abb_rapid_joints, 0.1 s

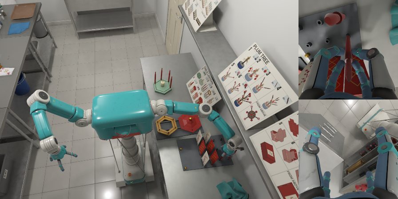R joints 12 144 0 118 -36 78 109, 293 -385 1284, 0 0 -100, 0 100 0, 126, tips 0 -73 123, 72 0 123, 0 72 123, -72 0 123. L joints 29 89 -40 58 -82 80 5, 357 727 1018, 1 -1 -100, 87 50 0, 26, tips 0 20 124, 19 0 123, 0 -20 123, -20 0 123. Torso joints 561. Base. Camera 781 61 2451, -58 10 -81, 17 99 0
T_ROB_R: MoveAbsJ [11.7,144.3,-0.3,117.9,-35.6,77.9,109.3], vmax, fine, tool0;
T_ROB_R: g_MoveTo 126.1;
T_ROB_R: Set_thumb [0.0,-72.6,123.2];
T_ROB_R: Set_index [72.4,0.0,123.3];
T_ROB_R: Set_middle [0.0,72.4,123.3];
T_ROB_R: Set_ring [-72.4,0.0,123.3];
T_ROB_L: MoveAbsJ [29.0,88.5,-39.8,57.6,-82.1,79.6,5.4], vmax, fine, tool0;
T_ROB_L: g_MoveTo 26.4;
T_ROB_L: Set_thumb [0.0,20.0,123.6];
T_ROB_L: Set_index [19.2,0.0,123.0];
T_ROB_L: Set_middle [0.0,-19.8,123.4];
T_ROB_L: Set_ring [-19.7,0.0,123.1];
Set_torso [561.2];
Set_base [0.0,0.0,0.0];

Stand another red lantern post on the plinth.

T_ROB_L: MoveAbsJ [29.0,88.5,-39.8,57.4,-82.2,79.6,5.2], vmax, fine, tool0;
T_ROB_L: g_MoveTo 21.0;
T_ROB_L: Set_thumb [0.0,15.0,123.6];
T_ROB_L: Set_index [15.3,0.0,123.0];
T_ROB_L: Set_middle [0.0,-14.8,123.4];
T_ROB_L: Set_ring [-15.7,0.0,123.1];
Set_base [0.1,0.0,0.0];
